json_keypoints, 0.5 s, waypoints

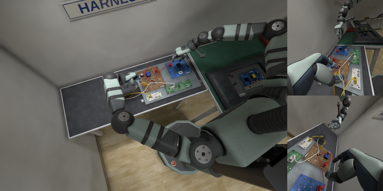R 537 -76 189, -3 16 -99, 43 89 14, 19, tips 13 17 104, 13 62 105, 5 37 62, -8 34 56. L 514 218 189, -50 -34 -80, -56 83 -1, 12, tips 13 -22 104, 12 -57 105, 5 -37 62, -8 -34 55. Base. Camera 183 385 985, 30 -18 -94, -50 -87 1
{"right": {"points": [539.6, -95.5, 307.1, 528.1, -93.6, 186.0, 545.0, -58.4, 191.4], "thumb": [12.5, 17.3, 104.2], "index": [12.9, 62.1, 104.9], "middle": [5.0, 36.6, 62.2], "ring": [-8.3, 33.7, 55.5]}, "left": {"points": [573.6, 259.0, 284.6, 504.8, 231.5, 188.9, 522.8, 204.6, 189.1], "thumb": [12.8, -21.9, 104.4], "index": [12.3, -56.9, 104.9], "middle": [5.3, -36.8, 62.3], "ring": [-8.2, -33.7, 55.4]}, "base": [0.0, 0.0, 0.000]}

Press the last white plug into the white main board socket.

{"right": {"points": [543.3, -83.3, 310.9, 509.8, -72.5, 194.4, 538.9, -43.6, 195.9], "thumb": [12.5, 16.7, 104.4], "index": [12.9, 62.6, 104.9], "middle": [5.0, 36.2, 62.4], "ring": [-8.3, 33.9, 55.6]}, "left": {"points": [573.6, 259.7, 284.1, 505.0, 232.0, 188.3, 523.1, 205.3, 188.5], "thumb": [12.9, -22.2, 104.4], "index": [12.5, -56.7, 105.0], "middle": [5.4, -36.9, 62.7], "ring": [-8.2, -33.6, 54.7]}, "base": [-0.4, -0.4, 0.000]}
